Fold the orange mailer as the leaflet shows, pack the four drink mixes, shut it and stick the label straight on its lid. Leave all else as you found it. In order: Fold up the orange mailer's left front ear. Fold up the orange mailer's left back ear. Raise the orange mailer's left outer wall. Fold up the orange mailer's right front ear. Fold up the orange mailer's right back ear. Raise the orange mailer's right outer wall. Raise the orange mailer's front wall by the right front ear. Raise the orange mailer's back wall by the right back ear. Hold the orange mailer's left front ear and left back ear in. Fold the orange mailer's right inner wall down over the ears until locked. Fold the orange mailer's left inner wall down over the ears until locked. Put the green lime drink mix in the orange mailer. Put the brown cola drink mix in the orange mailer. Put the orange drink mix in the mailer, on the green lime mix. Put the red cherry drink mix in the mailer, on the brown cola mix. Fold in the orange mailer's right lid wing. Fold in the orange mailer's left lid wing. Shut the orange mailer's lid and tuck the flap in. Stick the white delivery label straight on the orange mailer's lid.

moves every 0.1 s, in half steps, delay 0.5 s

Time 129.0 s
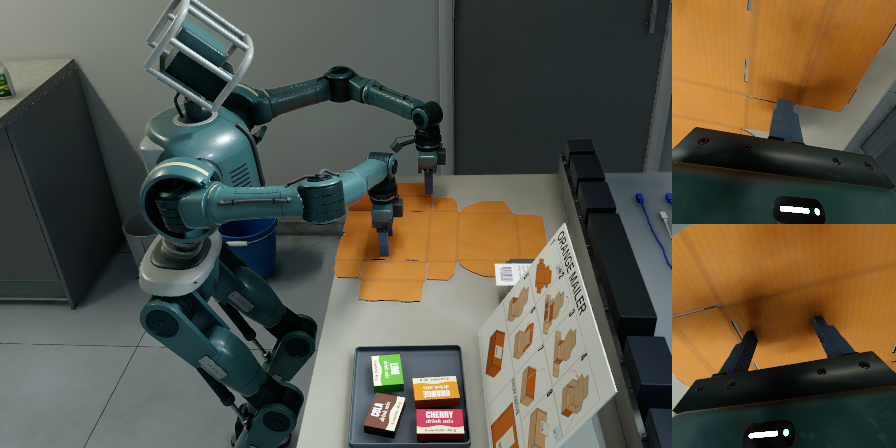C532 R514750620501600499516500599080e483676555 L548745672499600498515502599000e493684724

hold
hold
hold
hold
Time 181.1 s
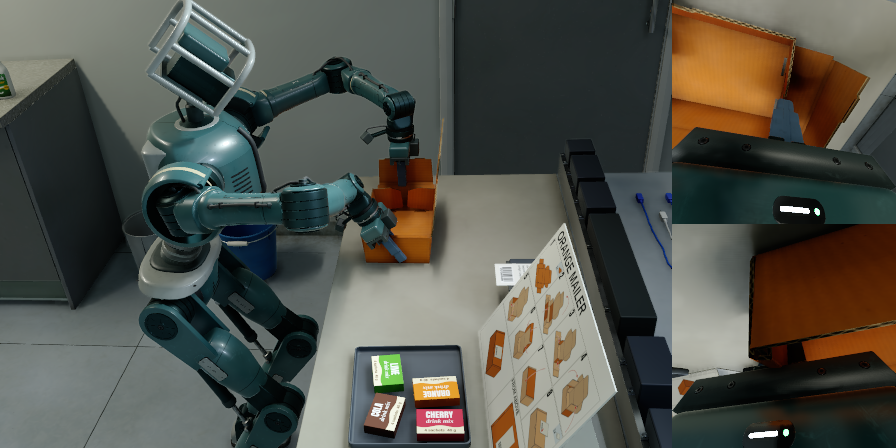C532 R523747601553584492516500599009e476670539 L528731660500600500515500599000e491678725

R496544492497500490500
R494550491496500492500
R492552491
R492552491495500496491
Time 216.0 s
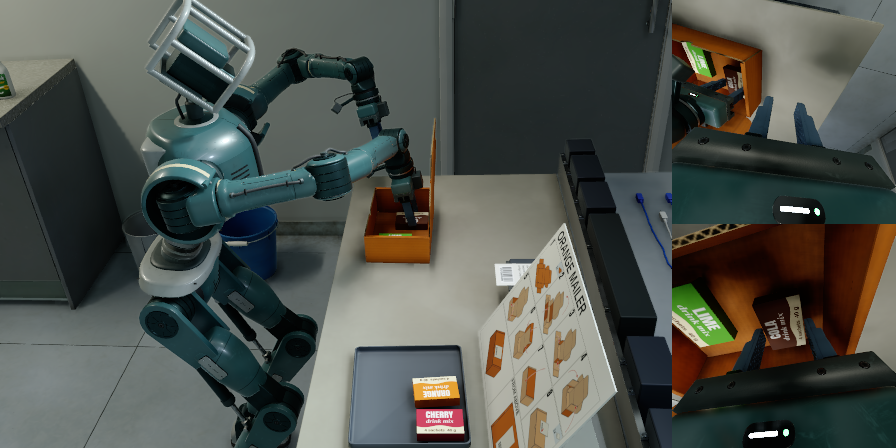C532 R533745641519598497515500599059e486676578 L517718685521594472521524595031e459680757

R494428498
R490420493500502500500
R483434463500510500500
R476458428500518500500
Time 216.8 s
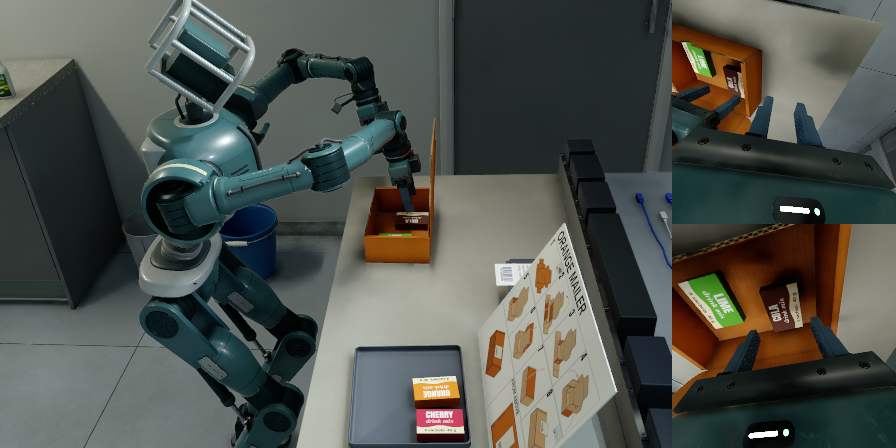C532 R531731640519598497515500599071e485669576 L517718685521594472521524595031e459680757

R482496385499528502500
R485500385499530502500
R487502386500530500500
R491504387500530500500e453502428
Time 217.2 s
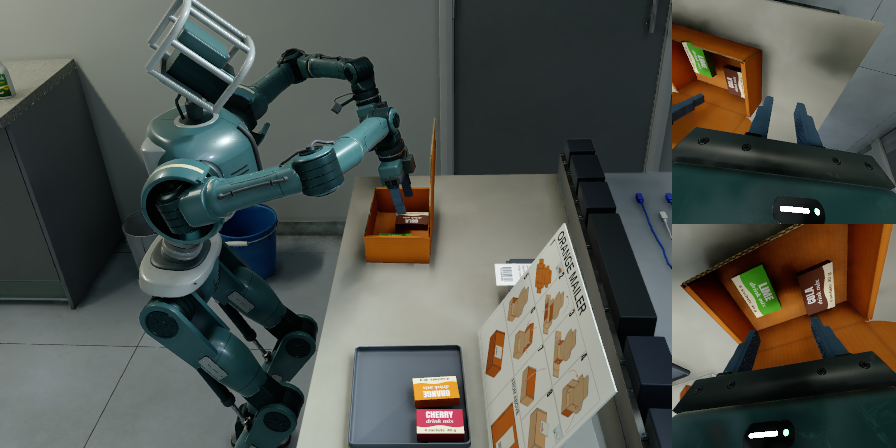C532 R526725622519598494531500595071e481663559 L517718685521594472521524595031e459680757

R495506385499530502500e453504436
R500508386499530502500e454508441
R502512385500532500500e455514447
R504512386500532500500e456514452
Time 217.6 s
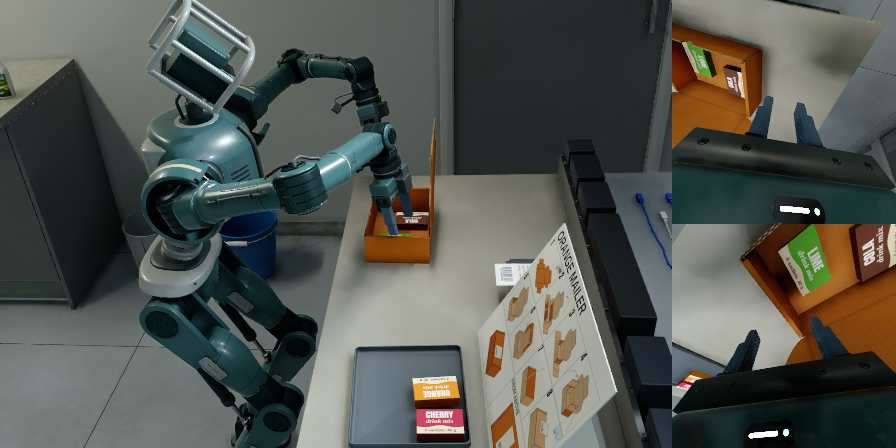C532 R522724598517598490550500586071e474661539 L517718685521594472521524595031e459680757

R504514386500532500500e461518459
R508514387500532500500e466518465
R508518387500532500500e469514472
R511518387499532502500e478518479
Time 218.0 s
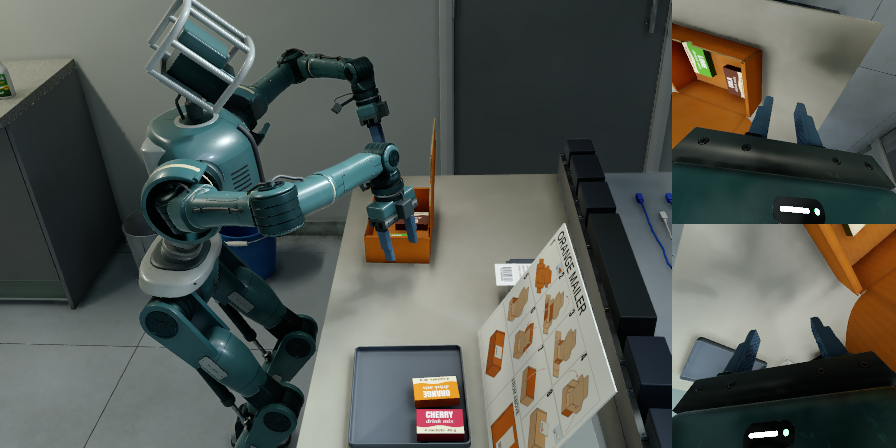C532 R521725573515598487568500573071e464663525 L517718685521594472521524595031e459680757

R513518388499532502500e485520484
R513518388500534500500e487514488
R513518388500534500500
R513516391500534500500
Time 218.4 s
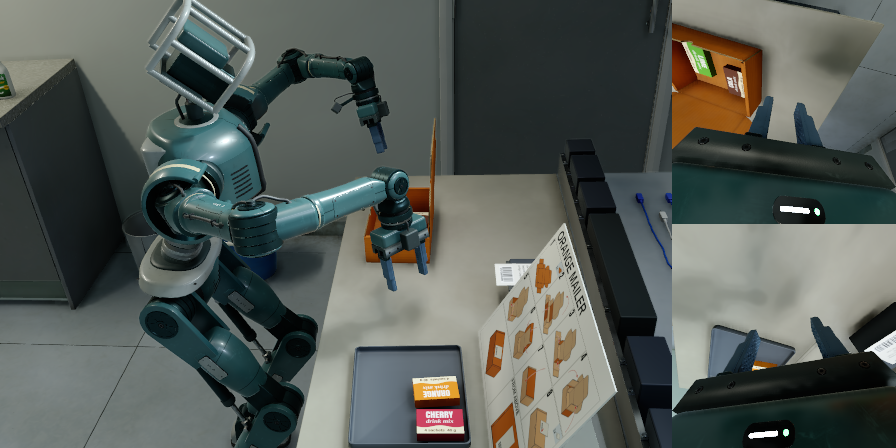C532 R523728549511598485583499555071e455666515 L517718685521594472521524595031e459680757

R512516389498534499500
R512514392498532499500
R510510405500528500500
R508506429500522500500
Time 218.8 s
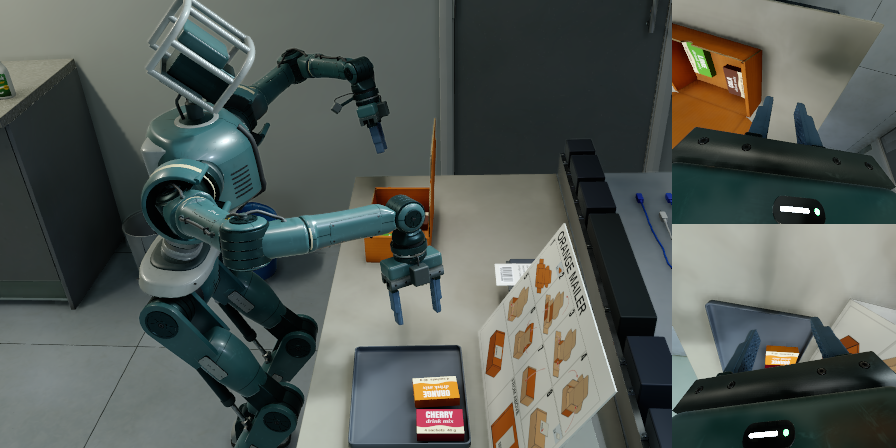C532 R526732525506598482594500533071e451670512 L517718685521594472521524595031e459680757

R504504461497512500500
R502502487497504500500
R501500498
R500500500500500500500
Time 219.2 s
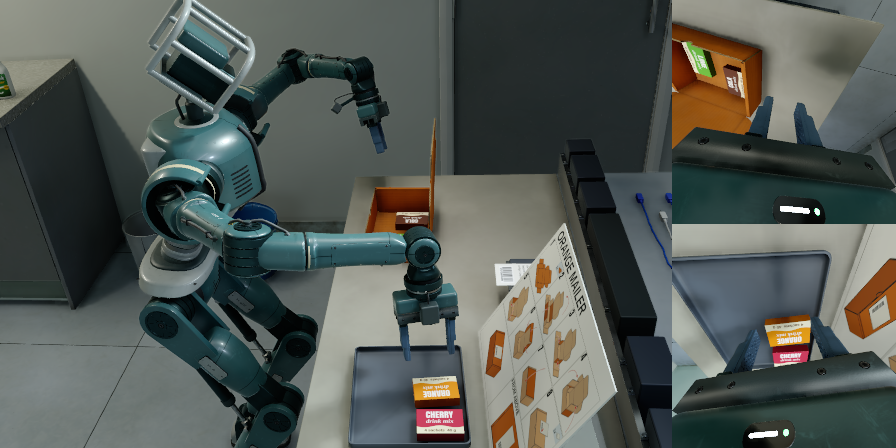C532 R528735502502598481600500509071e452673512 L517718685521594472521524595031e459680757

hold
R500500500500500500520
hold
hold
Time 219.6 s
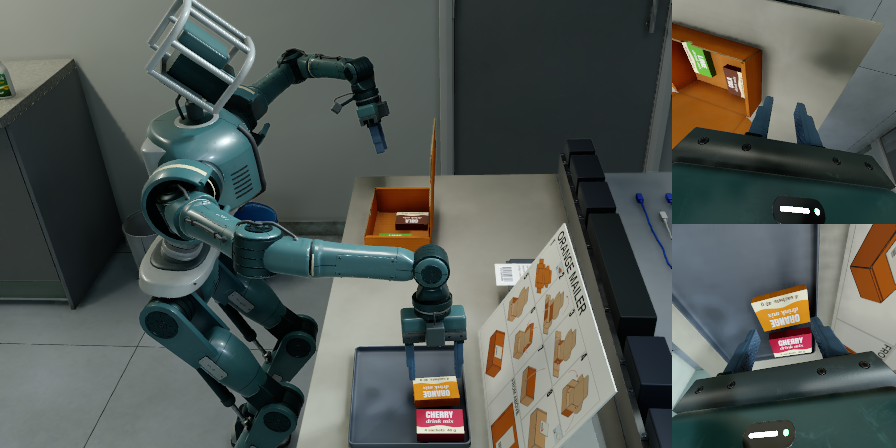C532 R529736492499598481600500498071e456675514 L517718685521594472521524595031e459680757

hold
hold
R500512503
R502524504500498500500
R502534501
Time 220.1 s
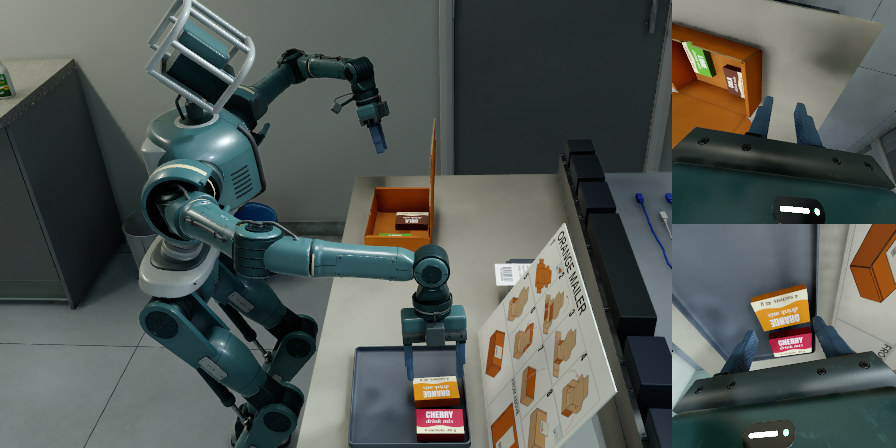C532 R529736492499598481600500498082e456675514 L517718685521594472521524595031e459680757

R502536501500498500500
R502530501
R500520500
hold
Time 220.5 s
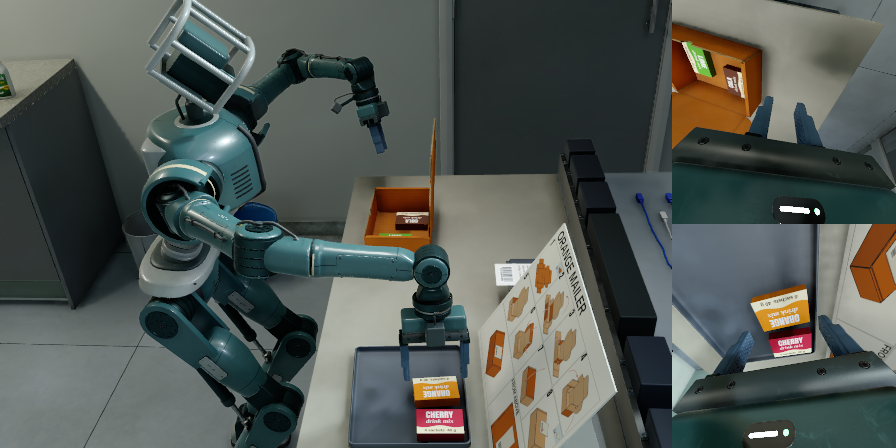C532 R529737492500598481600500498091e456676514 L517718685521594472521524595031e459680757

hold
R500500500
hold
R500500500500500500497
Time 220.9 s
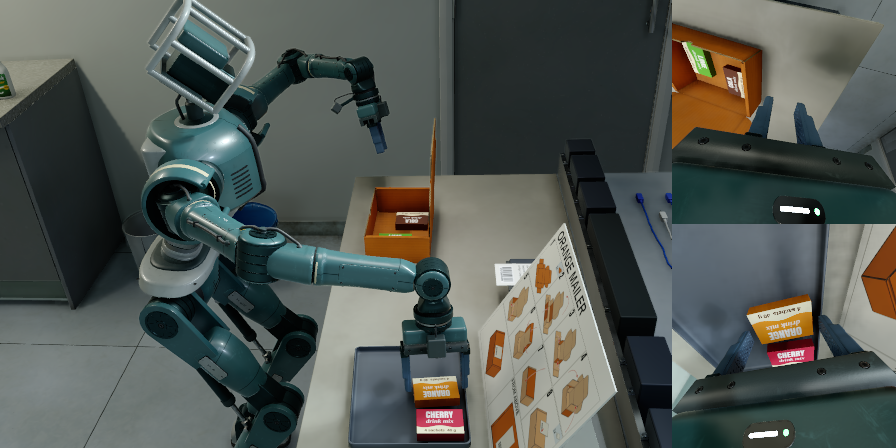C532 R530744492500598481600500500091e456679514 L517718685521594472521524595031e459680757

hold
R500500500500500500497
R500500500500500500497
R500500500500500500497
R500500500500500500497
R500500500500500500497
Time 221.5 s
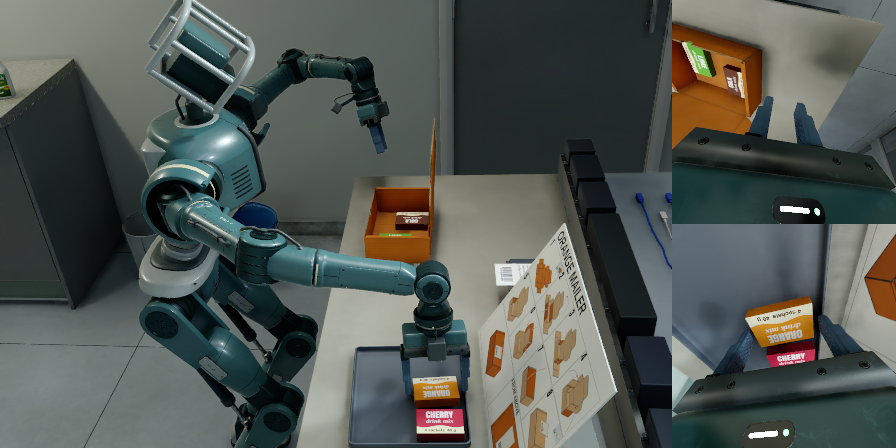C532 R530745492500598481600500500090e456679514 L517718685521594472521524595031e459680757

R500500500500500500497
R500500500500500500497
hold
R500500500500500500497
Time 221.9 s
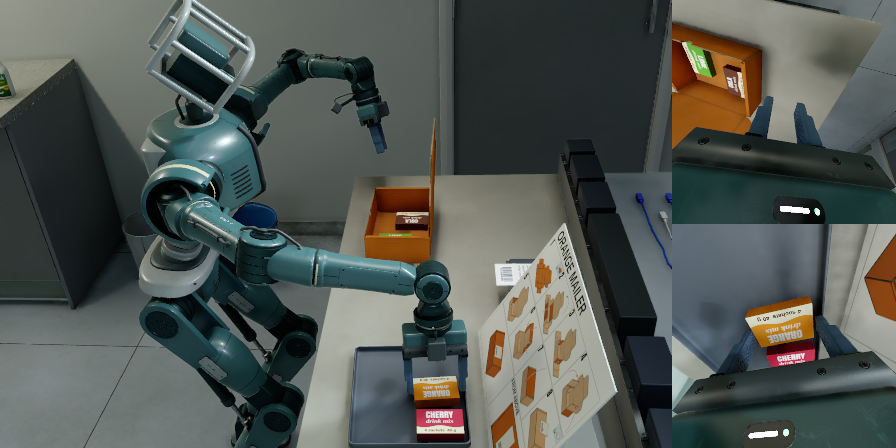C532 R530745492500598481600500500084e456679514 L517718685521594472521524595031e459680757

hold
R500500500500500500497
hold
R500500500500500500497
hold
R500500500500500500497
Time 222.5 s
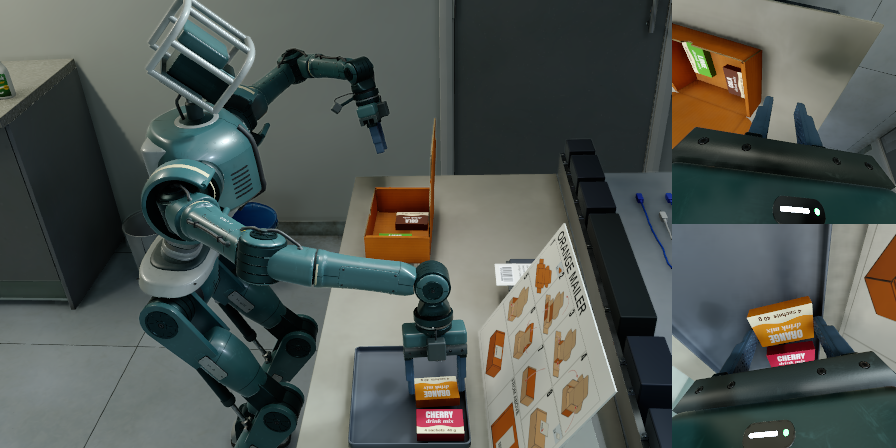C532 R530745492500598481600500500078e456679514 L517718685521594472521524595031e459680757

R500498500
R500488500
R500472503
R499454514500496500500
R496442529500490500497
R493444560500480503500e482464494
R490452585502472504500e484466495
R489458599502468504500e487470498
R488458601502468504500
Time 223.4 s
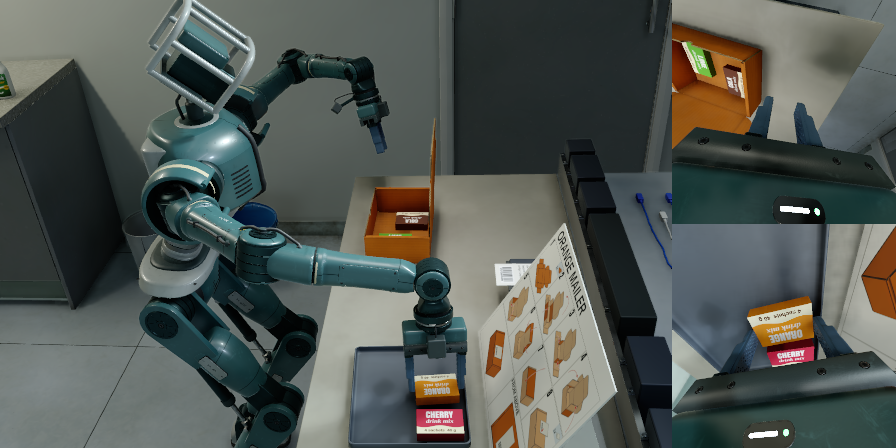C532 R530743492500598481600500500078e456678514 L517718685521594472521524595031e459680757

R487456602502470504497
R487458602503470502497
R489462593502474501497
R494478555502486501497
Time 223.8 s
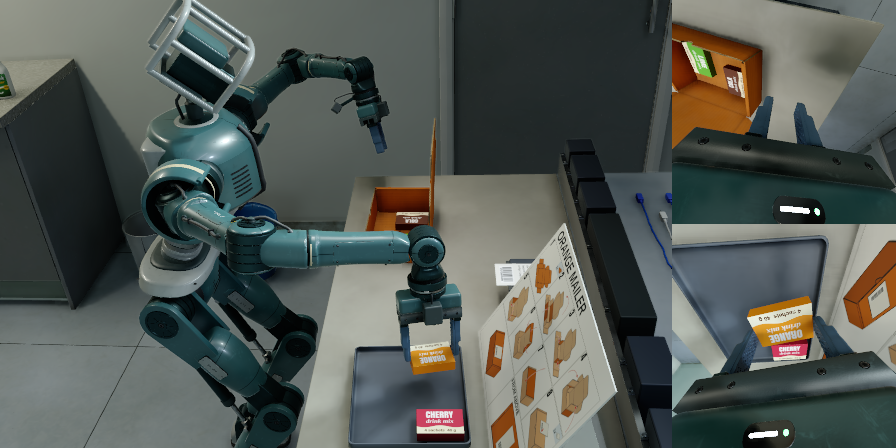C532 R528731504501598481599502513077e453671513 L517718685521594472521524595031e459680757

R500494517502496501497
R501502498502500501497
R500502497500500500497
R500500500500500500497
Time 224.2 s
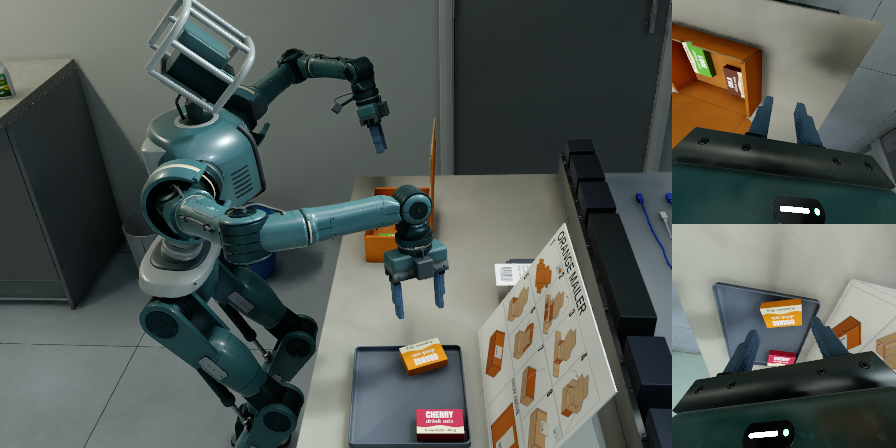C532 R525722525503598483593503536072e452666513 L517718685521594472521524595031e459680757

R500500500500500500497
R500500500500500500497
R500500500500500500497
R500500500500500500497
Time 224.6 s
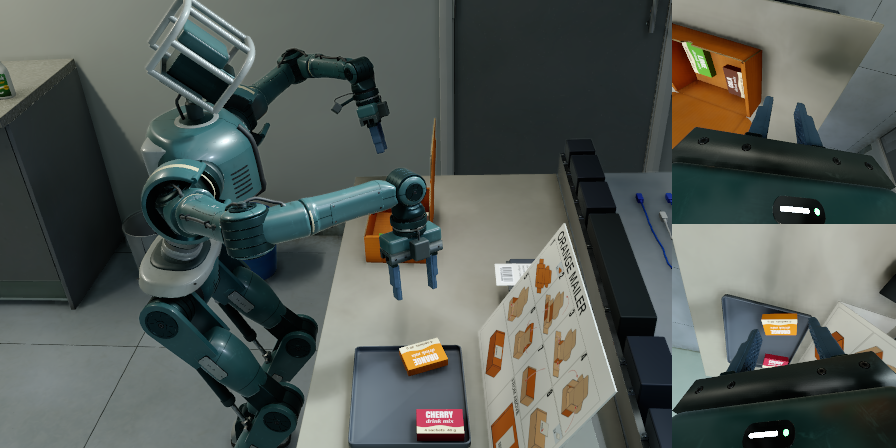C532 R525720532504599483591504541066e453665514 L517718685521594472521524595031e459680757

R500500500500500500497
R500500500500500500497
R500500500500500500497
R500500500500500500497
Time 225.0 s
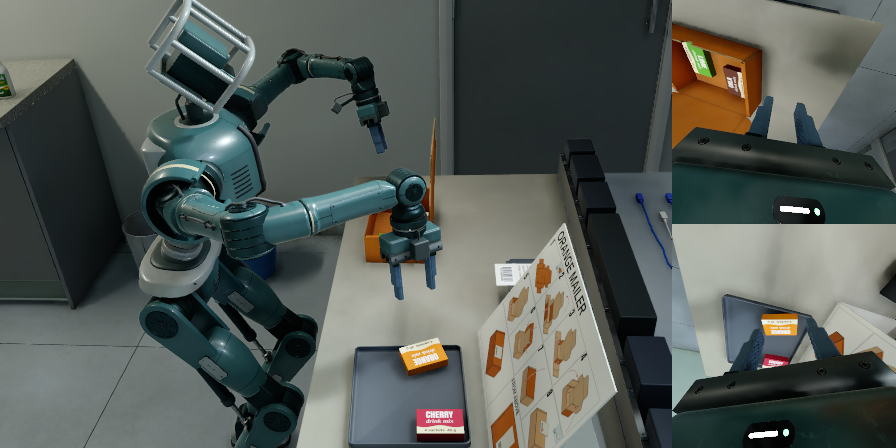C532 R525720532504599483591504542060e452665514 L517718685521594472521524595031e459680757

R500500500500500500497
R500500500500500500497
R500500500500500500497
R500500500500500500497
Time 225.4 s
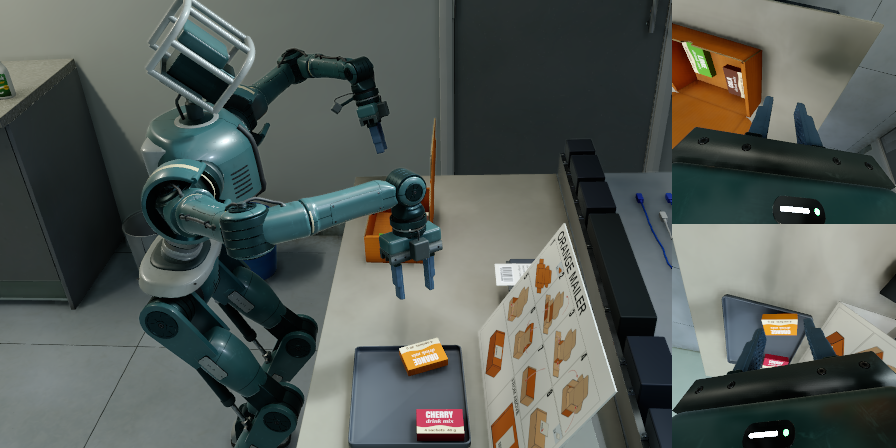C532 R525720532504599483591504542054e452665514 L517718685521594472521524595031e459680757

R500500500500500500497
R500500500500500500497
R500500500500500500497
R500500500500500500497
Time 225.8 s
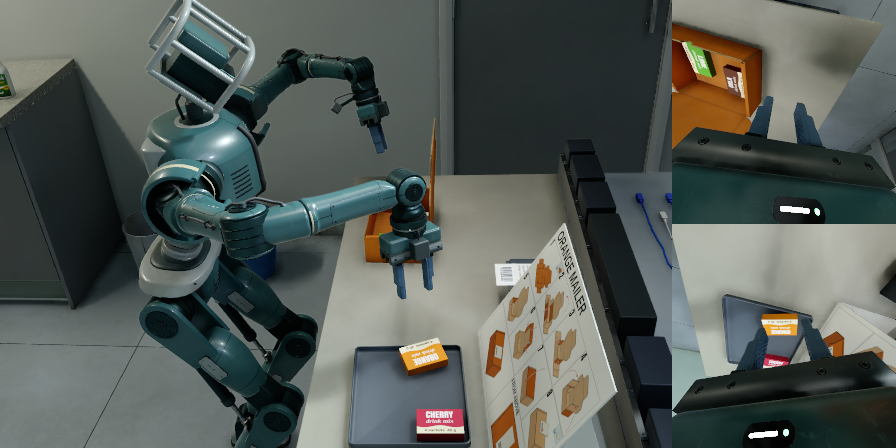C532 R525720532504599483591504542048e452665514 L517718685521594472521524595031e459680757

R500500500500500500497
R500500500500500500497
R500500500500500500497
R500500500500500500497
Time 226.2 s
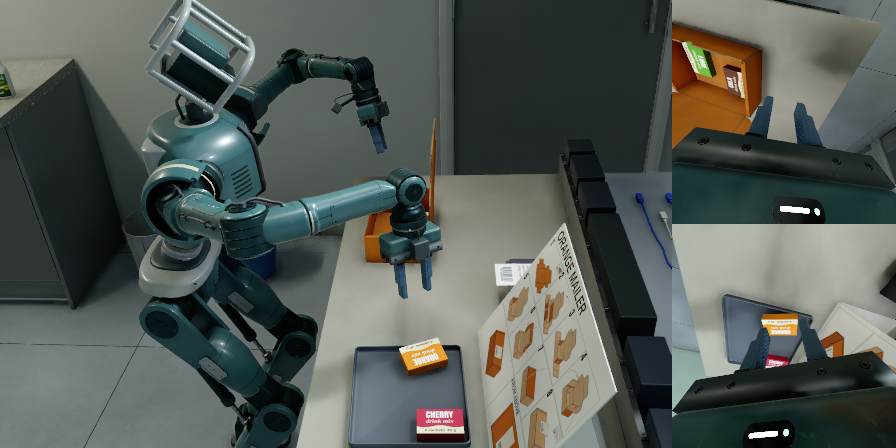C532 R525720532504599483591504542042e452665514 L517718685521594472521524595031e459680757

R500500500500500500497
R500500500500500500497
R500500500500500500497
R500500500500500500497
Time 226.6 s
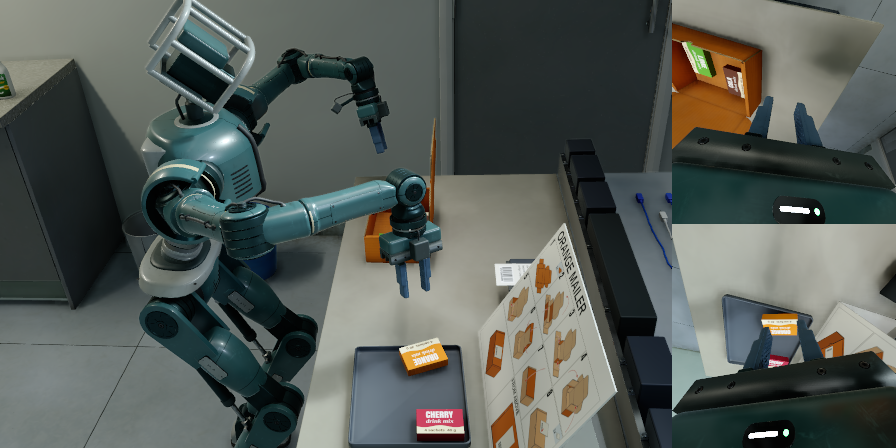C532 R525720532504599483591504542036e452665514 L517718685521594472521524595031e459680757

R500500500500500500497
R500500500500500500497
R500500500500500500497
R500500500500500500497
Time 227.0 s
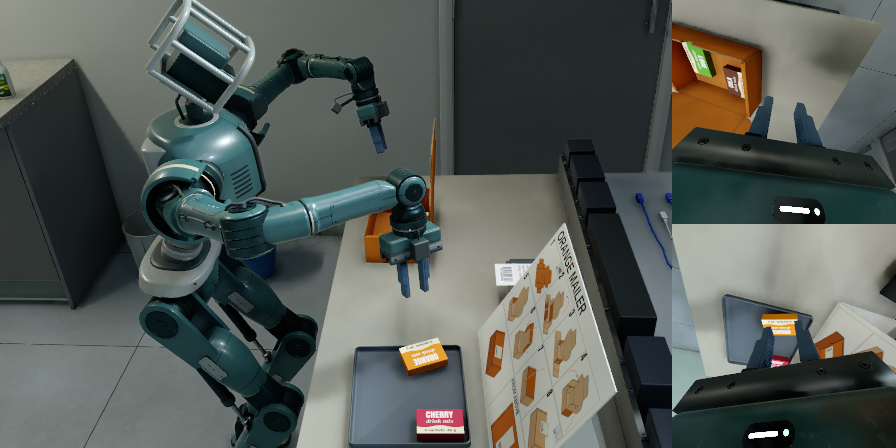C532 R525720532504599483591504542030e452665514 L517718685521594472521524595031e459680757

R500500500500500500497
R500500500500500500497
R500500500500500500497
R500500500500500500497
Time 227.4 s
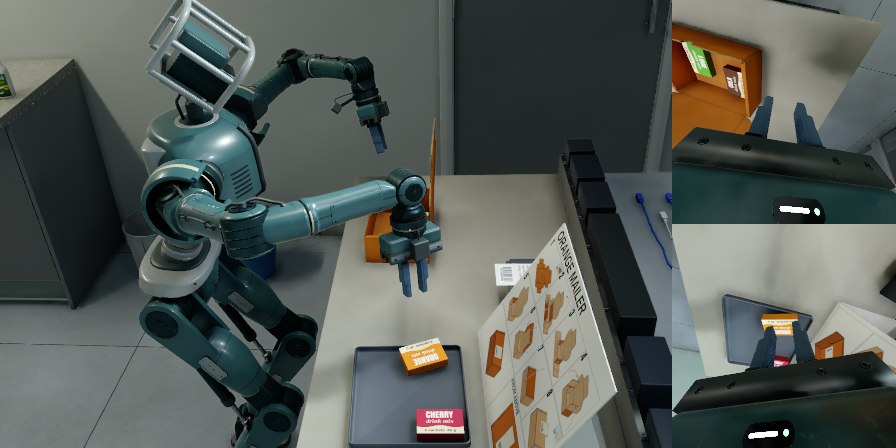C532 R525720532504599483591504542024e452665514 L517718685521594472521524595031e459680757

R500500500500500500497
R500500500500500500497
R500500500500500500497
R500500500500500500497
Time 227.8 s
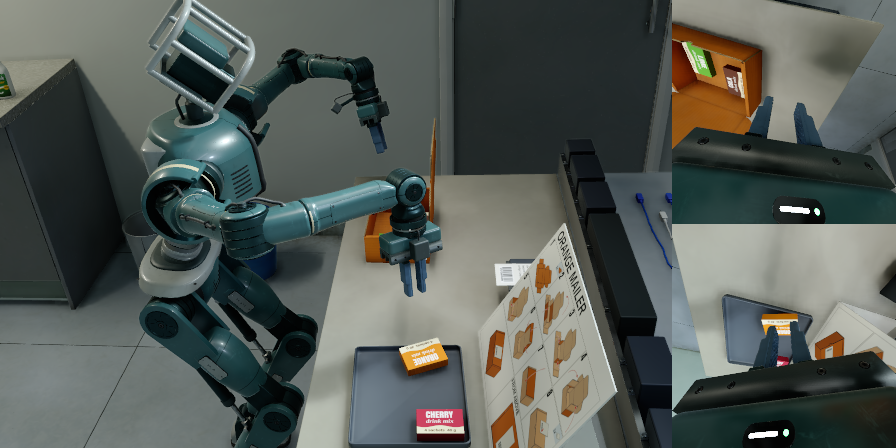C532 R525720532504599483591504542018e452665514 L517718685521594472521524595031e459680757

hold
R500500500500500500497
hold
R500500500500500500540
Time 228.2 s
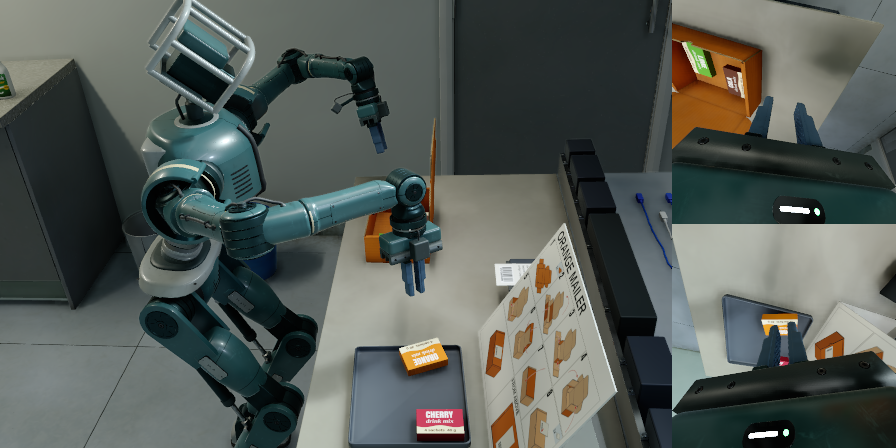C532 R525720532504599483591504542012e452665514 L517718685521594472521524595031e459680757

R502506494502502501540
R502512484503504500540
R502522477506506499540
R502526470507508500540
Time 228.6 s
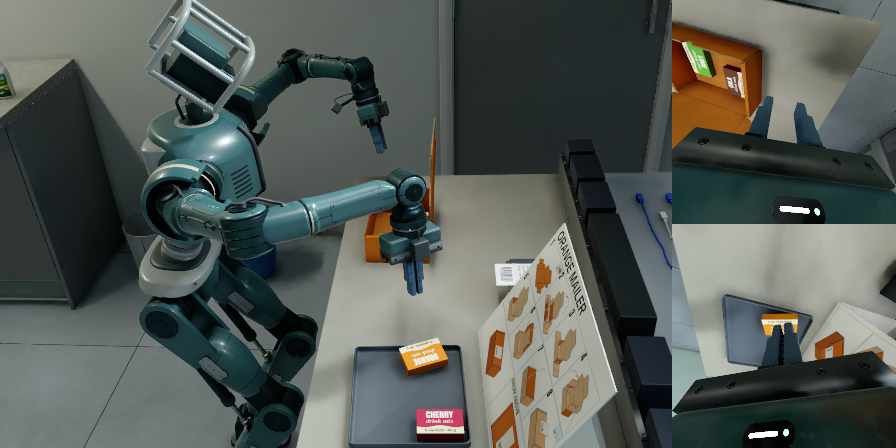C532 R525720532504599483591504542000e452665514 L517718685521594472521524595031e459680757

R503528465507510500540
R503530465507510500540
R502530467507508500540
R502530467507508500540
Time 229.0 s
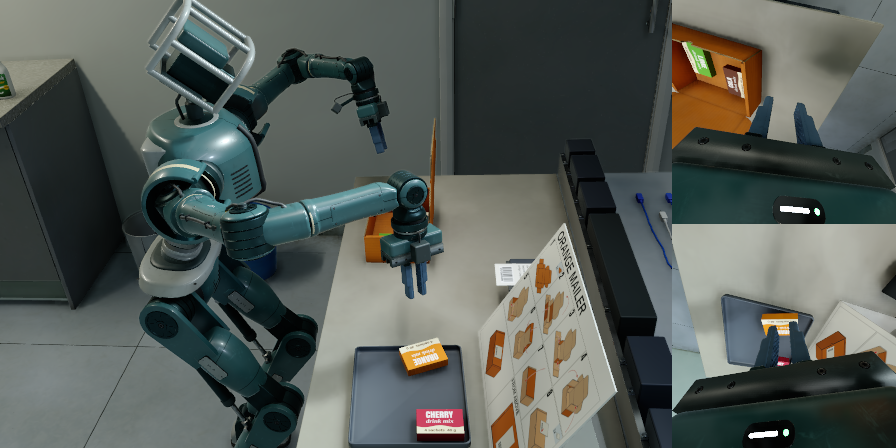C532 R525721531503599484591503540020e452666514 L517718685521594472521524595031e459680757

R503528465507510500500
R504528468507510500500
R503526472506508499500
R502520477504506501500
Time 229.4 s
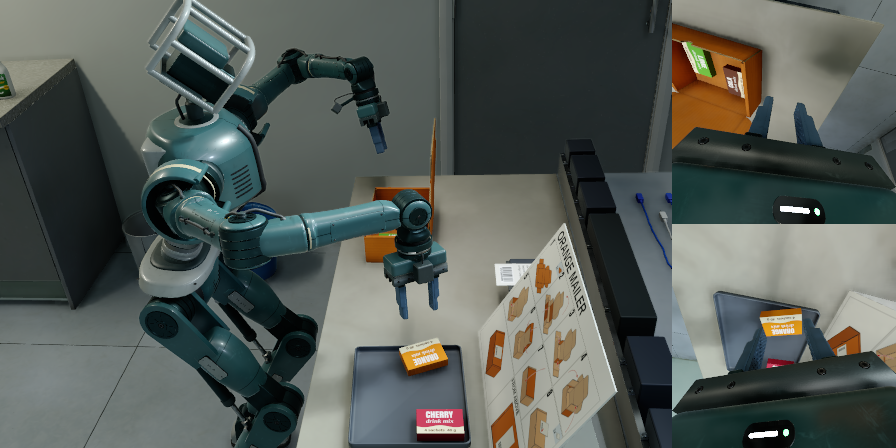C532 R525727524502599489594502534056e451669512 L517718685521594472521524595031e459680757

R501512486
R501504496
hold
hold
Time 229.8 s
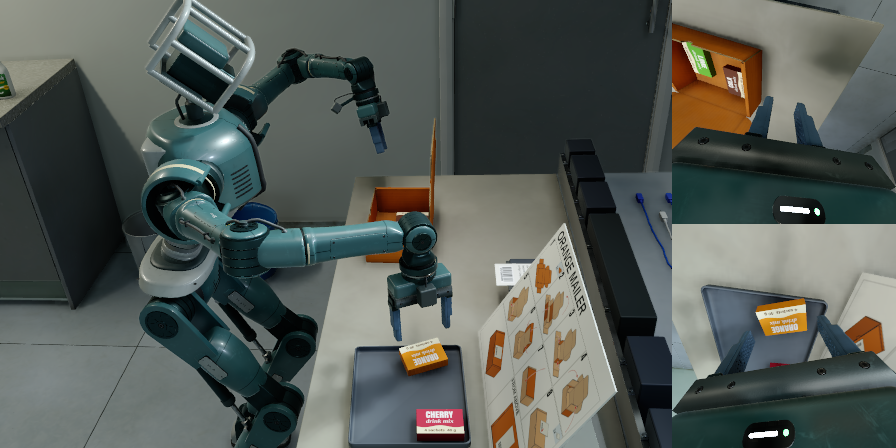C532 R526733517501600495596500528092e451673511 L517718685521594472521524595031e459680757

R500514500
R502528501
R500540500
R500540500
